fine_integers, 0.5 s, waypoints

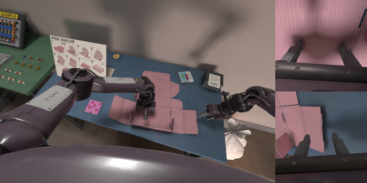R 427 -345 862, 2 34 -94, -4 -94 -34, 50. L 451 -2 795, 7 0 -100, 4 100 0, 84. Base. Head 7 57. Camera 121 7 1542, 54 7 -84, 12 -99 0
42725,-34492,86190,-27896,601,-139,4996,45083,-174,79530,628,30728,-9,8399,0,0,0,1219,9997

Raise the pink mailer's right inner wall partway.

42811,-32684,83288,-27908,607,-113,4996,44973,-228,78463,631,30713,-28,8405,-3,0,-2,1237,9999
